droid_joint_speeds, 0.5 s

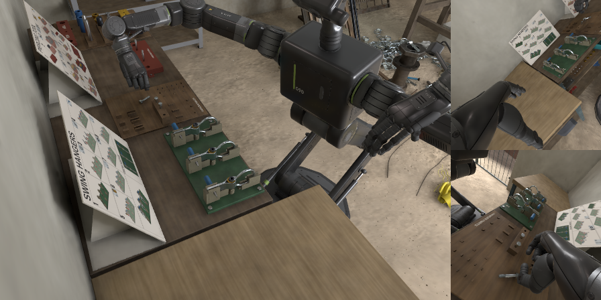R joints 123 67 -113 63 137 -94 -82, 478 -458 78, -11 3 -99, 17 98 1, 10, tips 17 29 106, 18 64 108, 6 43 74, -10 40 66, -22 39 60. L joints 128 80 -55 108 114 -109 12, 326 365 312, 0 0 -100, -87 49 0, 96, tips 15 12 123, 21 -106 124, 4 -106 125, -13 -107 122, -28 -104 102. Torso joints 171. Base. Camera 999 546 861, -48 -52 -71, -75 67 2

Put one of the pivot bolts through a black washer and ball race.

[-0.35, -0.34, -0.02, -0.69, 0.10, -0.39, -0.29, 0.89, 0.000, 0.000, 0.000, 0.000, 0.000, 0.000, 0.000, 0.000, 0.000, 0.000, 0.000, 0.000, 0.000, 0.000, 0.000, 0.00, 0.00, 0.00, 0.00, 0.00, 0.00, 0.00, 0.00, 0.000, 0.000, 0.000, 0.000, 0.000, 0.000, 0.000, 0.000, 0.000, 0.000, 0.000, 0.000, 0.000, 0.000, 0.000, 0.000, 0.000, 0.000, 0.000]
